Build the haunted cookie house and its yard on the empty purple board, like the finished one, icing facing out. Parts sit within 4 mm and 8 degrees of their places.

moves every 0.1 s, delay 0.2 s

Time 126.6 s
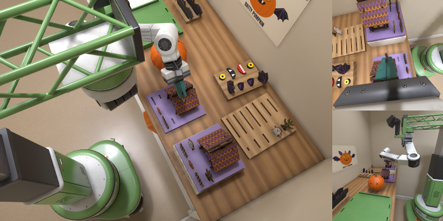C568 R513715354527582449411500454005e417679396

R458529520500501501500
R465540517
R475549512
R483552507
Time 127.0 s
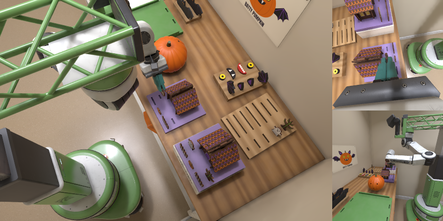C568 R495720362527582449411501454005e397675379

R491550504
R496543502
R499531501
R500520501
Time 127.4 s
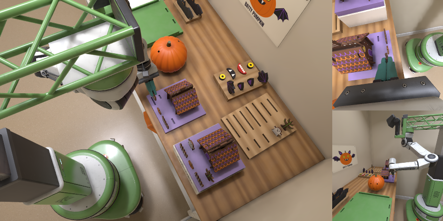C568 R485743366526582449411500455005e393682369

R500510500
hold
hold
hold
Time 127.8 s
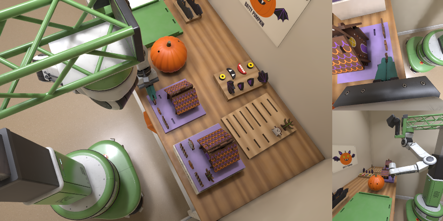C568 R485752366526582449411500455005e395686368

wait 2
R500500500
R500502500
R501503499
R501504499
R500505500
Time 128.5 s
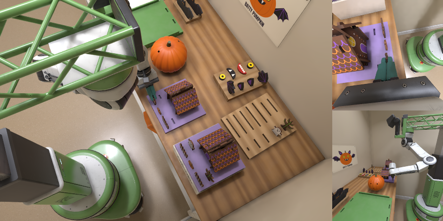C568 R485753366526582449411500455005e395686368

R500505500
R500505500
R500505500
R500505500
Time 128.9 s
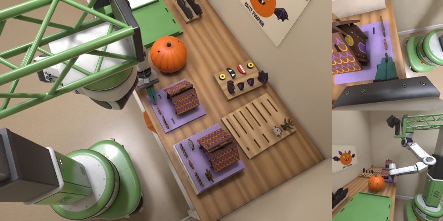C568 R485755366526582449411500455005e395687367

R500505500
hold
hold
hold
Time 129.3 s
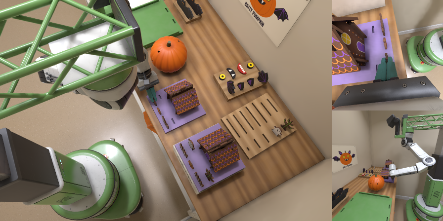C568 R485757366526582449411500455005e396688367

R500501500500501500510
hold
hold
hold
hold
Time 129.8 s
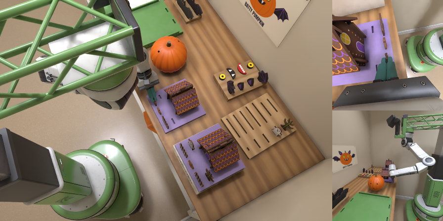C568 R485757366525582449410500456006e396688367

hold
hold
hold
hold
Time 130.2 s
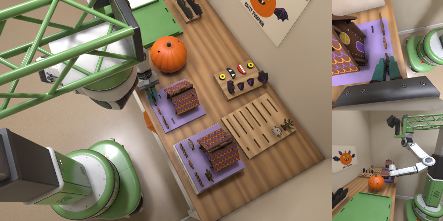C568 R485758366525582449410500456015e396688367

hold
hold
hold
hold
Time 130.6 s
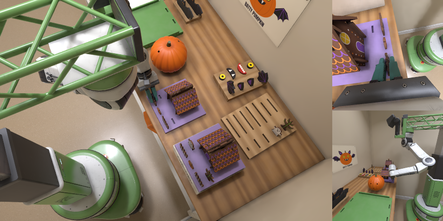C568 R485757366525582449410500456015e396688367

hold
hold
hold
hold
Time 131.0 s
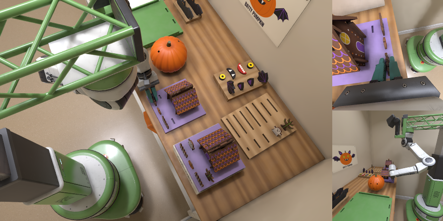C568 R485757366525582449410500456015e396688367

R498493504
R496485508
R493474512e493482507
R493464514
R494453512
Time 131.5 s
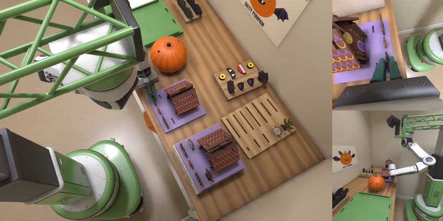C568 R484755368525582449410500456015e395686368

R497447506
R500445501
R505447499500500500500
R515454496501499500500
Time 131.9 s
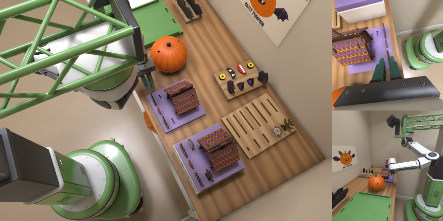C568 R482739373525582449410500456015e392676371

R526464492
R538476488
R548486486501500501500e539501544
R553495484e548503546
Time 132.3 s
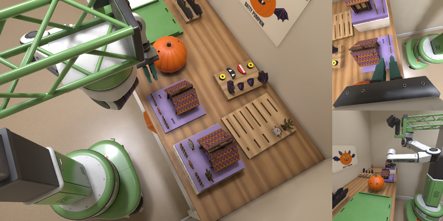C568 R488717371525583450411500455015e393669379

R554501484502499501500
R554506485
R554509485502499500500
R553511485502499500500
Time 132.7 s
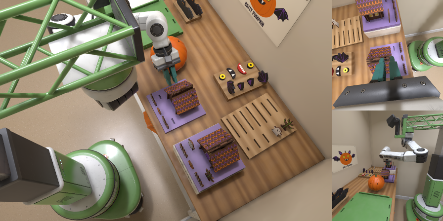C568 R509714365524584452411499455015e413670397

R553512485502499501500
R554512485502499501500
R554512485502499500500
R553512485503499500500e561504506
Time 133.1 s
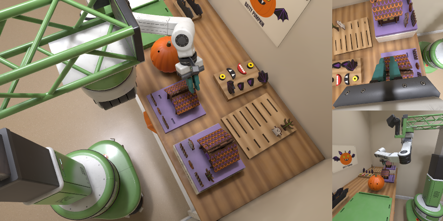C568 R531718359523586454411499454015e439674408

R553513485e561502502
R554512486502498500500
R553512486502498501500
R553512486503499501500
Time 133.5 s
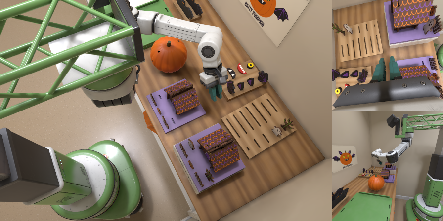C568 R551722353522587457412500453015e466676411

R553512486e556499486
R554512486502499500500e553498483
R553512486503499500500e552498479
R553512486503499500500e550498476
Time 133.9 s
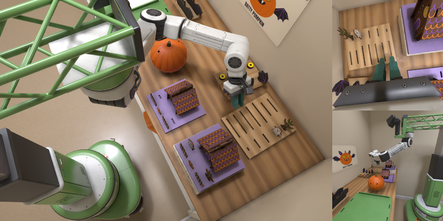C568 R576727346521589459412499452015e490677407

R553513486502499500500e548498473
R554513487e547498469
R552513487501499500500
R546514488
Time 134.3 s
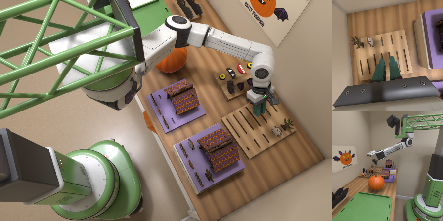C568 R596732340521590462413500451015e512676397

R537516489
R523515492
R511514495
R504509499
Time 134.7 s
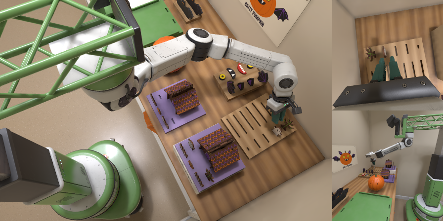C568 R618738333520590462413499451015e529676382

hold
hold
R500500501501500500500
hold
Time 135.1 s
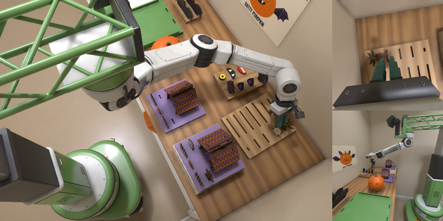C568 R621742331521590463413500451015e531677379

R500500500
R501507497
R503514494
R504520491
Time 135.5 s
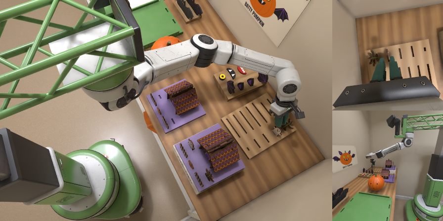C568 R621742332521591464413500451015e531677379

R505521491500500500496
R504518492
R503513495
R502508497
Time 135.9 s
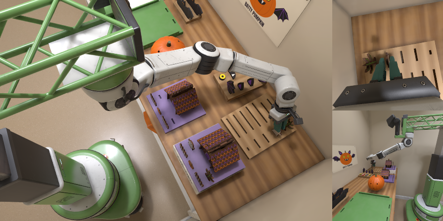C568 R623750328520591463413500451015e533680373

R501504498500500499497
hold
R500500500500500500497
hold
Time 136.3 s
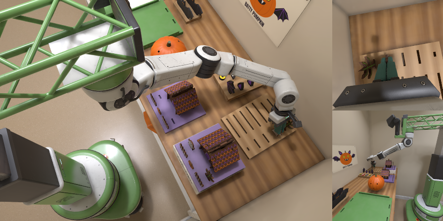C568 R624754327521591463413500451006e534682370

hold
R500492500e501492505
R499483500e500489509
R495469502e497486516
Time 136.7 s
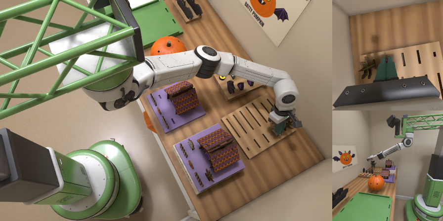C568 R624753327521591463413500451005e534682370

R488461504e491484524
R477457508
R466460512
R457466515
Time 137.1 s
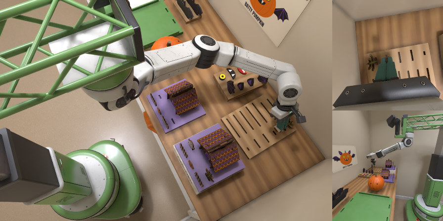C568 R621740328521591464413501450005e532677377

R453471516e464491538
R450476517500501501500e460492536
R448478518e459493532
R448481518e456495529
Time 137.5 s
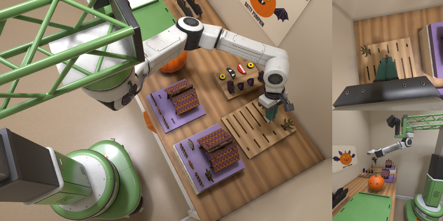C568 R603726334522591464413501450005e519672393

R447483518499501501500e454496526
R447484518e452496523
R447484518500501501500
R447484518
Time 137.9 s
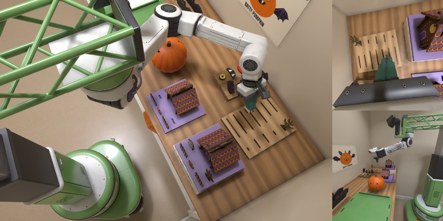C568 R584719341521591464413501451005e501670406

R447484518500502500500
R447483519e445493511
R448483519e444491508
R448484519e442491504
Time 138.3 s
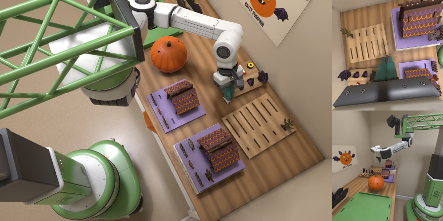C568 R558712350521591463412501453005e479668413

R447484518499501501500
R447484518
R447485518
R447488519500501500500
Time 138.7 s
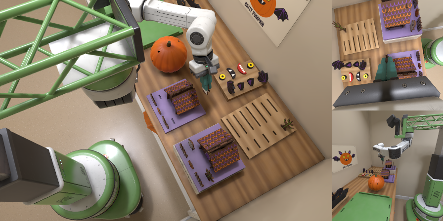C568 R536705357520591463412501453005e454665415

R447492519500502500500
R447501519e435498470
R449512519
R455525516
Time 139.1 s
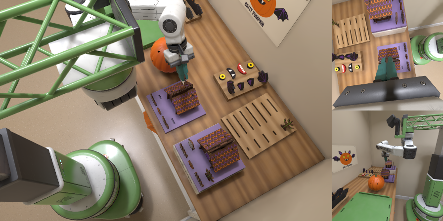C568 R517701364520591463411501454005e427663408

R463537513500501501500
R474548509
R483553506
R491555503
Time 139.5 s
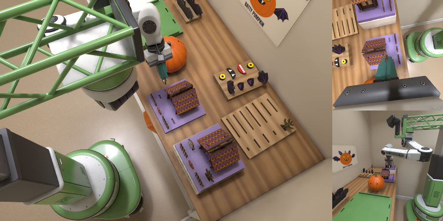C568 R496713371519591462411500455005e404667391

R496555502e498522484
R499551501e502519489
R500543500
R500531500
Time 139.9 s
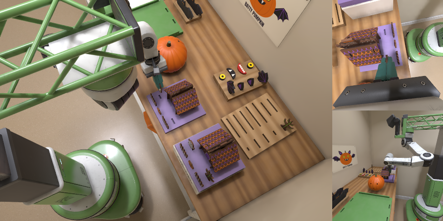C568 R493736372519591462410500455005e400678382

R500520500
R500509500
R500503500
hold
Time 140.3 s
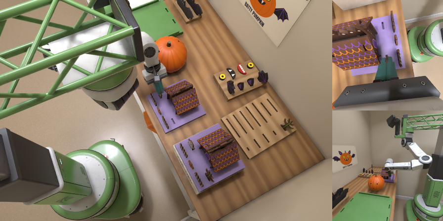C568 R493749372519591462410500455005e401684379

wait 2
R500500500
R500501500
R500503500
R500505500
R500505500
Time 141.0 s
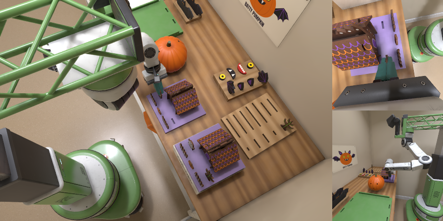C568 R493749372519591463411500455005e402684378

R500505499
R500505499
R500506500
R500506500
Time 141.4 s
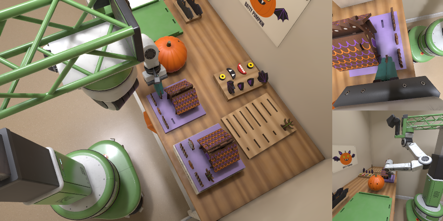C568 R493751372519591463411500455005e402685378

R500505500
hold
hold
R500501500500500500510
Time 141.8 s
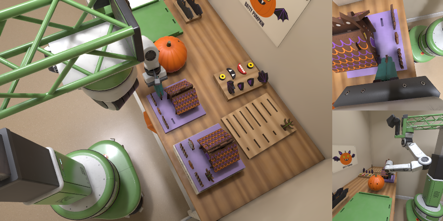C568 R493753372519591463411500455005e402686377

hold
hold
hold
hold
hold
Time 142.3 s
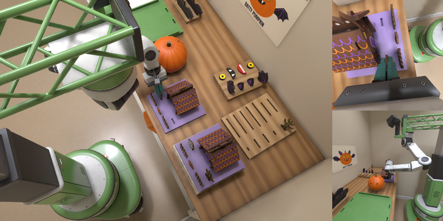C568 R493754372519591462410500455008e402686377

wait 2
R499492503
R497484506
R495471509
R495460510
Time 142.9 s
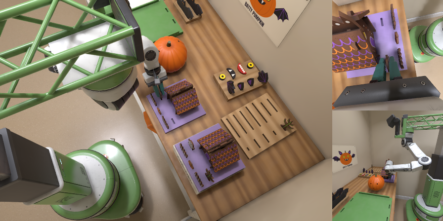C568 R493753373519591462411500455015e402686378

R496451507500501499500
R499448503500502499500
R507453499501505498500
R518463495502509496500e514485523
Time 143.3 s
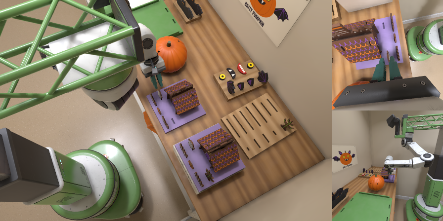C568 R491737376519591462410501456015e399678380

R533474491503515494500
R544482488504521491500
R548491486505526489500
R547497486506528488500
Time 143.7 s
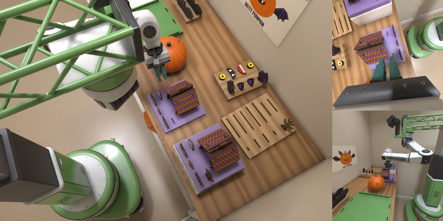C568 R498721375519591463405507468015e405672390

R547501487506529487500
R546502488506530487500
R545504487506530487500e549504518
R545505487507529487500
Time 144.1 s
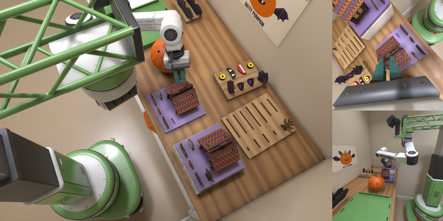C568 R518719369519591462403524508015e426675403

R545505488507529487500
R544505488506529487500
R545505488506529487500
R545505487507529487500
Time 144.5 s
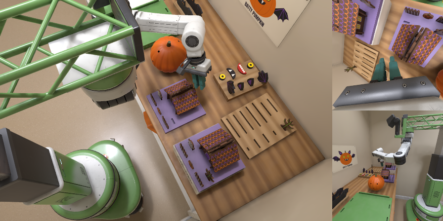C568 R537721364519591463422537551015e447677409

R545506487507529487500e547497502
R544506488507529487500
R544505488507529487500
R545505488506530487500
